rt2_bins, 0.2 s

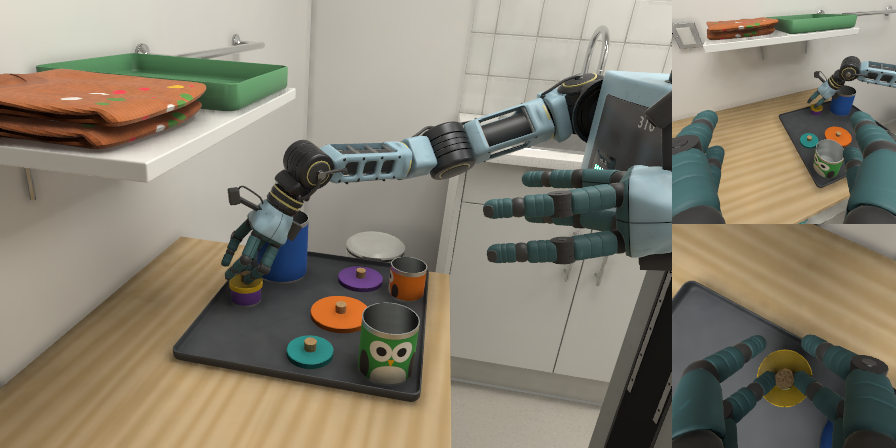R 710 -67 67, 52 14 -84, 26 -97 0, 30, tips 19 -23 131, 19 23 131, -19 15 129, -19 -14 129. L 409 315 337, 79 -55 -27, -58 -81 -5, 112, tips 19 66 131, 19 -66 131, -19 -66 131, -19 66 131. Base. Camera 612 739 499, -8 -92 -39, -100 6 6

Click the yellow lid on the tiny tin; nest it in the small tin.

0 127 128 135 128 128 128 188 128 128 128 128 128 128 128 128 128 128 128 128 128 128 128 128 128 128 0 128 128 128 128 128 128 128 128 128 128 128 128 128 128 128
